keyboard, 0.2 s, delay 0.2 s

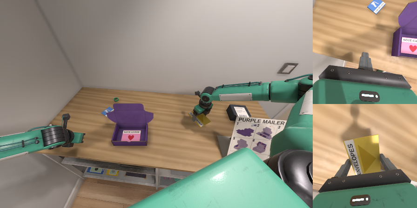R 296 641 518, 3 100 5, 89 -5 46, 90. L -421 596 338, -11 86 49, 99 14 -3, 0. Base. Head -23 45. Camera 748, 0 71 71, 100 0 0

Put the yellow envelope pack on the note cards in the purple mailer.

R> a45 r2 s21 i1 q6 x5
